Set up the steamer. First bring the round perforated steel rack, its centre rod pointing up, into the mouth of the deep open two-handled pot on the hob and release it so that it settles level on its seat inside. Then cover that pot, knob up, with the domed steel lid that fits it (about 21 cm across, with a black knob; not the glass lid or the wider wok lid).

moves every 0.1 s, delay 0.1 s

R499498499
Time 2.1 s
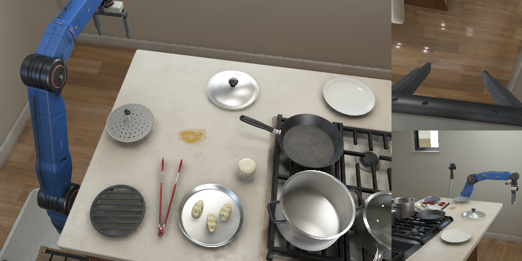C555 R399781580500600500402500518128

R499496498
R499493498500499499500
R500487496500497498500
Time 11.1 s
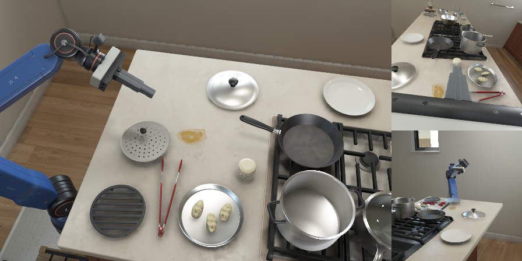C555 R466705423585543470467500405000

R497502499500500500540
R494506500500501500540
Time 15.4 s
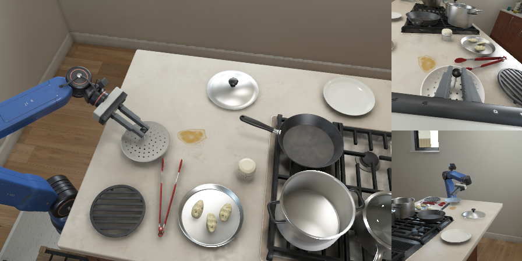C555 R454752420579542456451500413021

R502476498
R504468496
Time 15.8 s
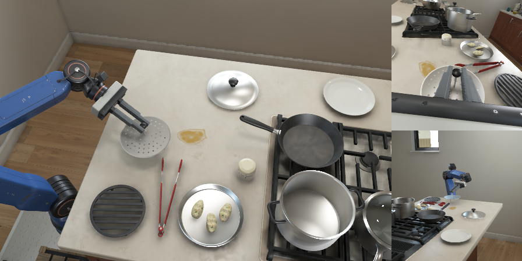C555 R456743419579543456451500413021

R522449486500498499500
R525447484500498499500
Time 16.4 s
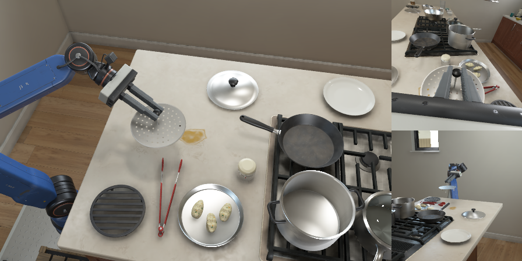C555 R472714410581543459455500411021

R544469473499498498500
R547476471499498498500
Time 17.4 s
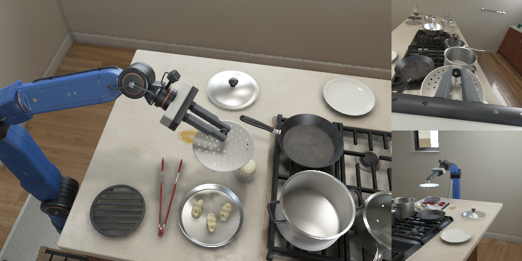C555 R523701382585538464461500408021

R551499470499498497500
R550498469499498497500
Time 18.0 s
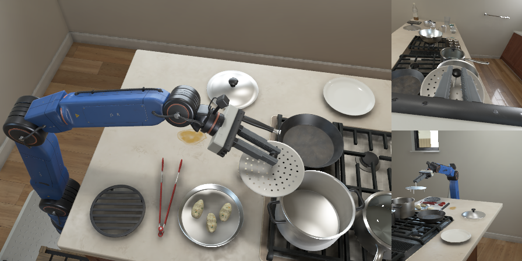C555 R555702364587535467464501407021

R547501470499498497500
R544501473499498497500
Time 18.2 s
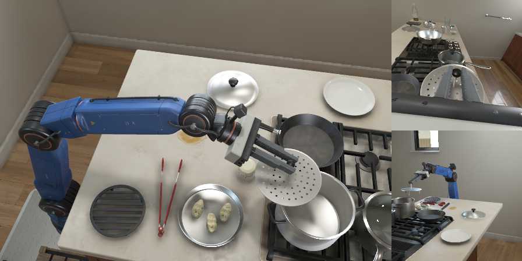C555 R565703358588534468466500406021

R537501476
R529501481499499498500
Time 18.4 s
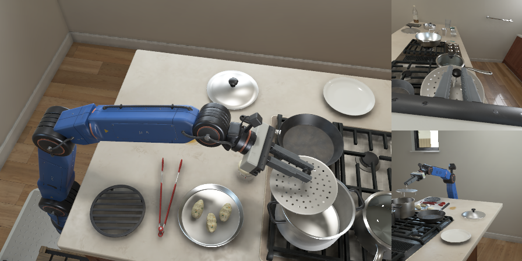C555 R574704353589533469467500406021

R519499487
R511499492
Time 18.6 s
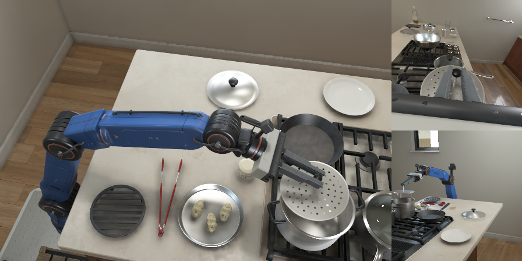C555 R580704349589532469467500405021

R504497496
hold
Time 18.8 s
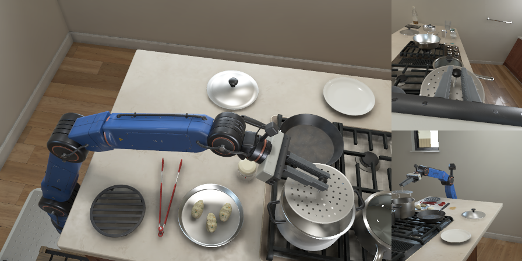C555 R582705348590532469467500405021

hold
hold
R501503499
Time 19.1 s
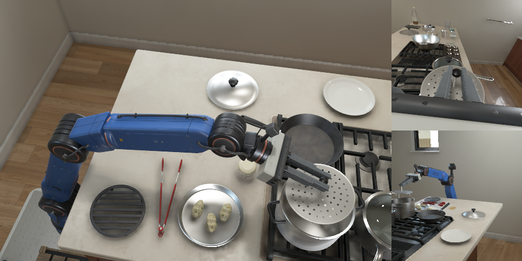C555 R582704348590532469467500405021

R504508499
R507518499501500501500
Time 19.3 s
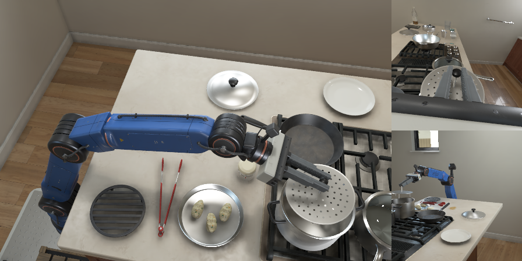C555 R583706348590532469467500405021

R508525499501500503500
R506531498501500503500
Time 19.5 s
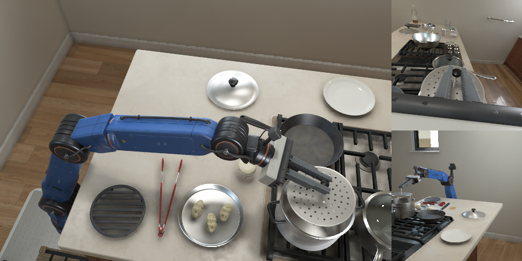C555 R585710348589533469467500405021

R503532498501500503500
R500531498501500503500
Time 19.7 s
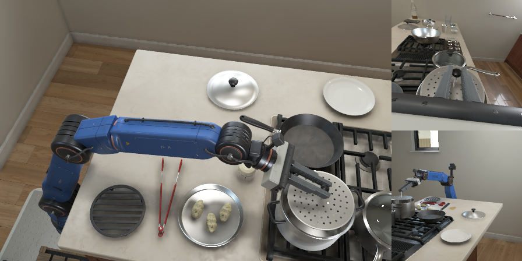C555 R586717348589535469467500405021

R499532499501500503500
R499531499501500503500
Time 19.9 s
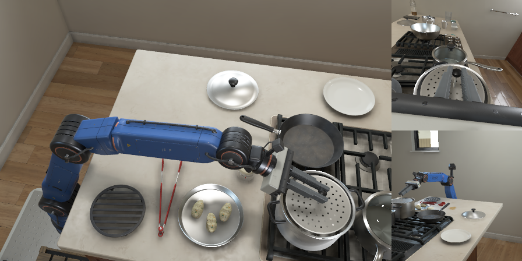C555 R587724347588537470467500405021

R500529499501500503500
R500524499
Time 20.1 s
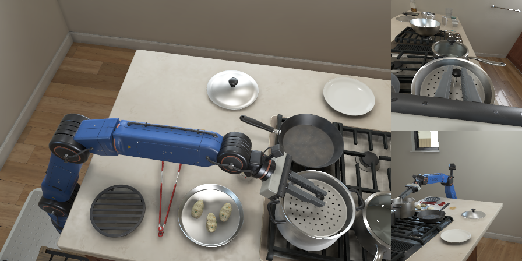C555 R586731347587539470467500405021

R500519499501500502500
R499514499
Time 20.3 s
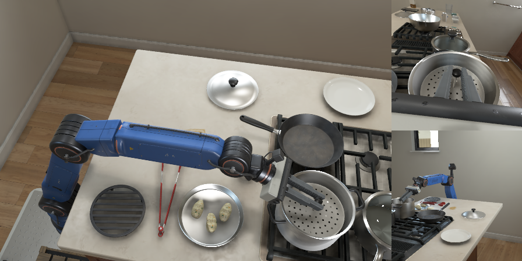C555 R587736347587540470467500405021

R499513499
R499510499
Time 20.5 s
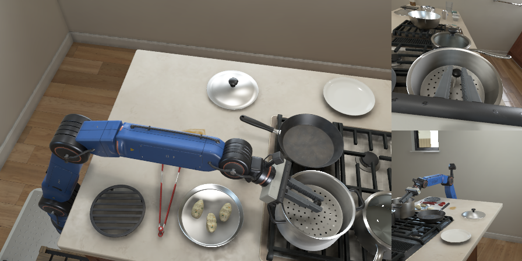C555 R587739347586541470467500405021

R499505499
R499502499500500501500
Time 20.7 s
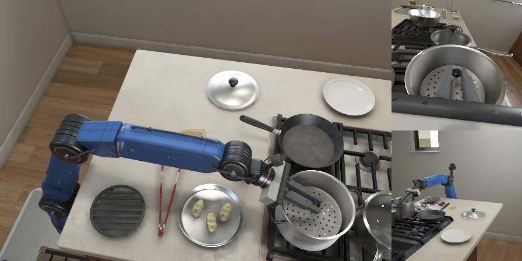C555 R587741347586541470467500405021

hold
hold
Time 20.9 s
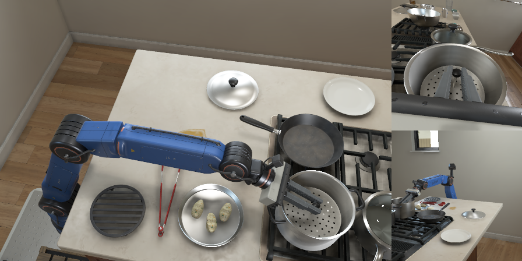C555 R587742347586542470467500405021

R498499499500500500519
hold
hold
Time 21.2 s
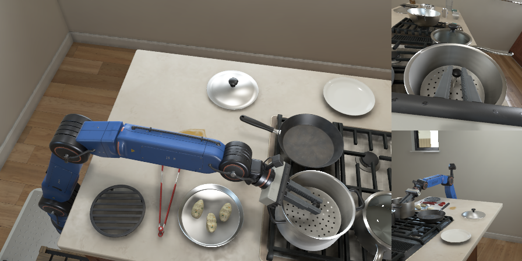C555 R587742347586542470467500406021

hold
hold
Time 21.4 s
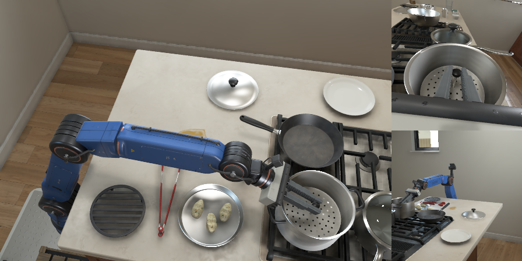C555 R587742347586542470467500406029

hold
R498496500
R496494501
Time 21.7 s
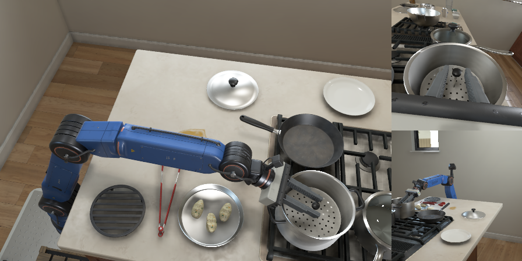C555 R587742347586542470467500405040

R491490502
R483484504
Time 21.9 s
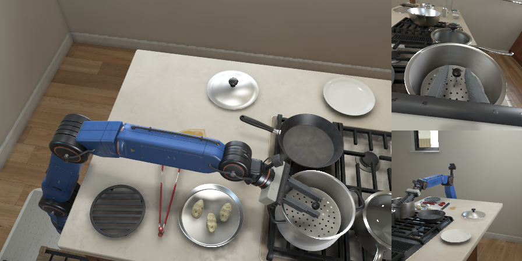C555 R587742348586542470467499405040

R475476507
R466468511
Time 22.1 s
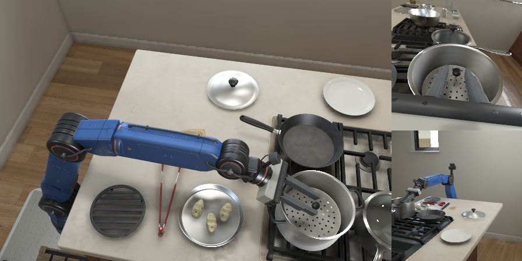C555 R584740348586542470467499405040

R461465515501500500540
R459466523501500500540
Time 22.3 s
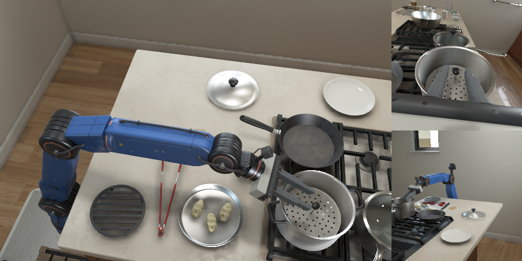C555 R578734351586542470467499405040

R462471531500500500540
R468480541500500500540
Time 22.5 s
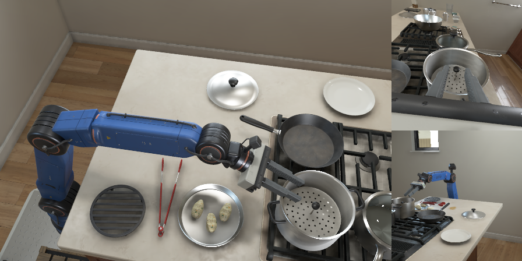C555 R570727355586542470467500405040

R474488548500500500540
R479496553500500499512
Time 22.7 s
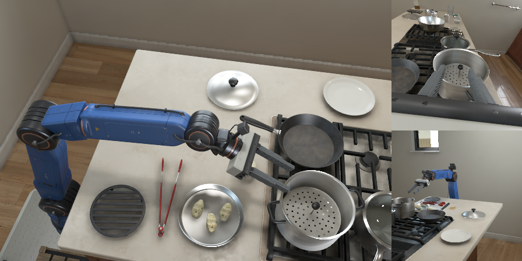C555 R563723363586541470467500406073

R482499555
R483500556
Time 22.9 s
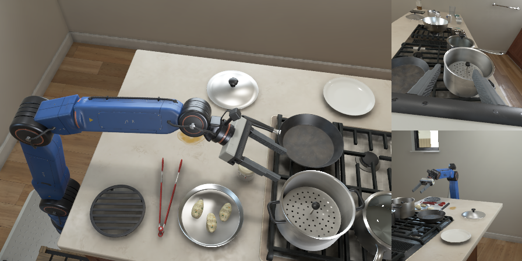C555 R558722373586541470467500406080

R483500556500499500500
R483500555500499499500
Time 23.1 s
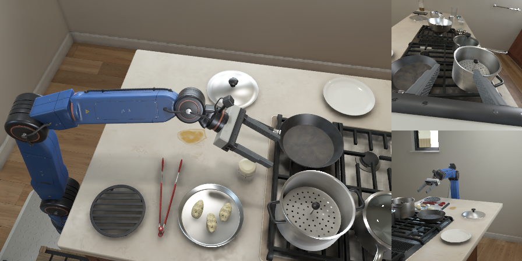C555 R555722385586540470467500406085

R484501555
R484500556500500499500
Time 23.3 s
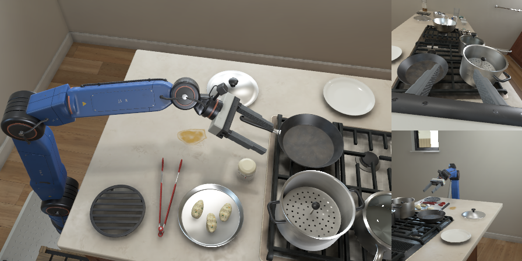C555 R552723396587539470467500406085

R484501556
R484501555
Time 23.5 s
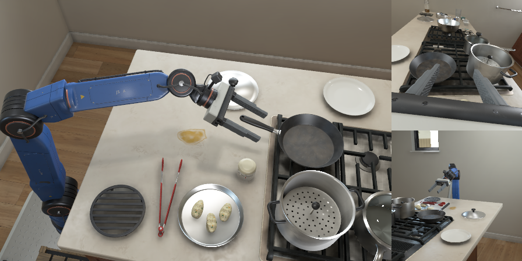C555 R549723408587539470467500406085

R483500555500499499500
R483500555
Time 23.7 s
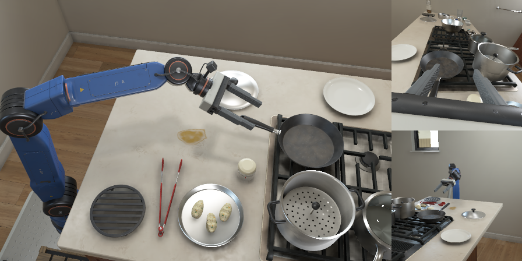C555 R545724419587538469467500406085

R483500555500499499500
R484502555
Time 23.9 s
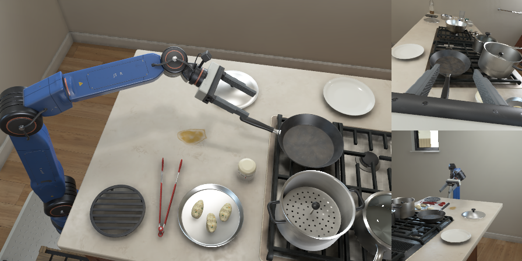C555 R542724430588537469467500406085

R484503555500500499500
R485507555
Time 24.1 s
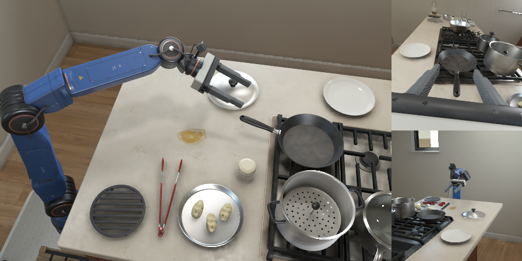C555 R539725442588537470467500406085

R485512554500500499500
R485517552500499499500
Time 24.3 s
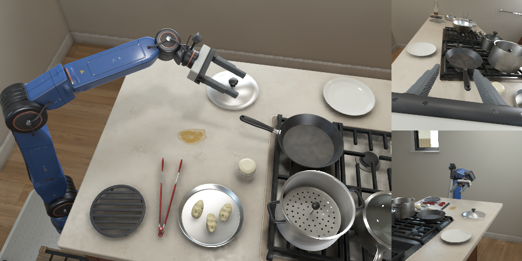C555 R536726453588536469467500406085

R485520550500499499500
R485525548500499499500
